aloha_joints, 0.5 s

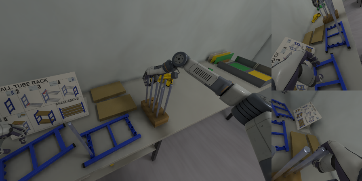R joints 75 33 -67 74 103 -60 -44, 653 -77 226, 11 20 -97, 26 94 22, 3, tips 15 38 124, 24 57 125, 6 57 125, -10 40 60, -20 39 55. L joints -46 52 66 125 95 -83 -31, 308 455 206, 0 0 -100, -83 56 0, 30, tips 16 -24 124, 24 -70 126, 6 -70 125, -10 -40 66, -21 -39 60. Torso joints 663. Base. Camera 133 0 632, 75 0 -66, 0 -100 0
[-0.800, 0.916, 1.147, 2.180, 1.662, -1.449, -0.538, 0.32, 0.016, -0.024, 0.124, 0.024, -0.070, 0.126, 0.006, -0.070, 0.125, -0.010, -0.040, 0.066, -0.021, -0.039, 0.060, 1.302, 0.573, -1.167, 1.296, 1.801, -1.039, -0.760, 0.04, 0.015, 0.038, 0.124, 0.024, 0.057, 0.125, 0.006, 0.057, 0.125, -0.010, 0.040, 0.060, -0.020, 0.039, 0.055, 0.663, 0.000, 0.000, 0.000]

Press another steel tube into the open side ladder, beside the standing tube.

[-0.800, 0.915, 1.144, 2.180, 1.660, -1.447, -0.539, 0.32, 0.016, -0.024, 0.124, 0.024, -0.070, 0.126, 0.006, -0.070, 0.125, -0.010, -0.040, 0.066, -0.021, -0.039, 0.060, 1.461, 0.555, -1.146, 1.293, 1.836, -1.156, -0.652, 0.00, 0.016, 0.049, 0.121, 0.023, 0.052, 0.124, 0.006, 0.052, 0.123, -0.010, 0.041, 0.057, -0.021, 0.040, 0.052, 0.664, 0.000, 0.000, 0.000]
